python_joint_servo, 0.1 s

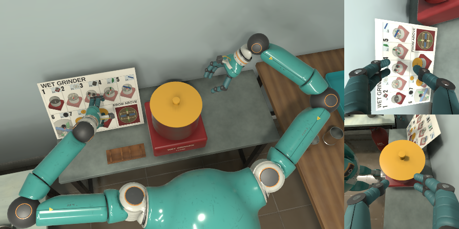R joints 141 83 -81 99 -40 79 -132, 474 -131 384, -2 59 -80, 100 3 0, 52, tips 0 -35 145, 12 34 147, -12 34 147. L joints 111 119 -72 136 -101 45 -128, 508 311 271, 73 -20 -65, -66 0 -75, 48, tips 0 33 145, 12 -32 146, -12 -32 147. Torso joints 357. Base. Camera -155 161 1402, 45 -10 -89, -19 -98 1
right.servo_j([2.455, 1.456, -1.419, 1.720, -0.694, 1.376, -2.297])
right.gripper.move(0.052)
right.move_thumb(0.000, -0.035, 0.145)
right.move_index(0.012, 0.034, 0.147)
right.move_middle(-0.012, 0.034, 0.147)
left.servo_j([1.942, 2.078, -1.263, 2.378, -1.755, 0.782, -2.233])
left.gripper.move(0.048)
left.move_thumb(0.000, 0.033, 0.145)
left.move_index(0.012, -0.032, 0.146)
left.move_middle(-0.012, -0.032, 0.147)
torso.move(0.357)
base.move(0.000, 0.000, 0.000)

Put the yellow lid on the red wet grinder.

right.servo_j([2.458, 1.494, -1.392, 1.653, -0.678, 1.479, -2.341])
right.move_thumb(0.000, -0.035, 0.146)
right.move_middle(-0.012, 0.035, 0.147)
